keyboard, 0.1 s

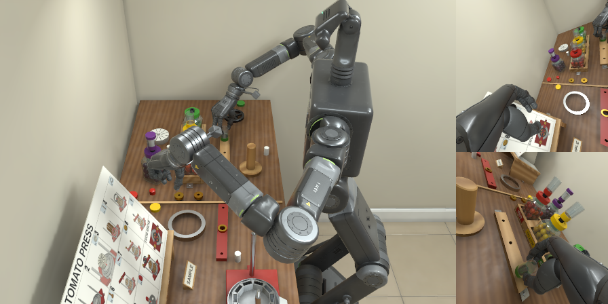R -11 1120 1528, 0 100 0, -76 0 -65, 24, tips 15 27 124, 24 65 125, 6 65 125, -10 40 64, -21 39 58. L -150 857 929, 0 100 0, 72 0 -70, 26, tips 14 -26 124, 24 -67 125, 6 -67 125, -10 -40 66, -22 -39 60. Base. Camera 1191, 0 63 78, 100 0 0

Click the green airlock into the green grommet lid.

R> a1 r13 w1 x16 middle 0 -1 0 ring 0 0 -2 little 1 1 -2
